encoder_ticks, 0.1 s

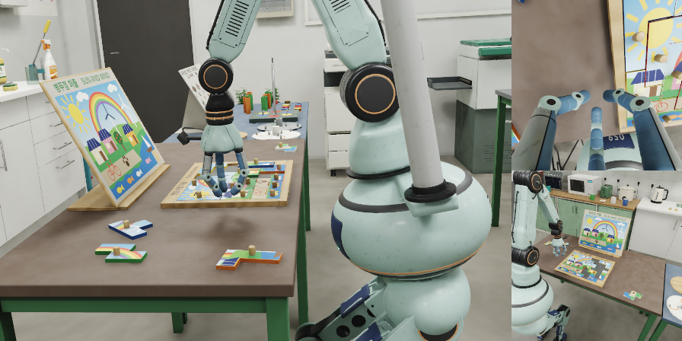R joints -3 6 139 -4 25 137, 282 10 58, 0 -2 -100, -66 -75 1, 23, tips 0 -20 146, 17 10 147, -17 10 147. Torso joints 195. Base. Camera 96 1158 402, 10 -96 -26, -99 -9 -6
2016,2115,3630,2005,2330,3609,23,0,-20,146,17,10,147,-17,10,147,195,0,0,2048

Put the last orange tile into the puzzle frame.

1885,2109,3647,1967,2322,3654,23,0,-20,146,18,10,147,-17,9,147,195,0,0,2048
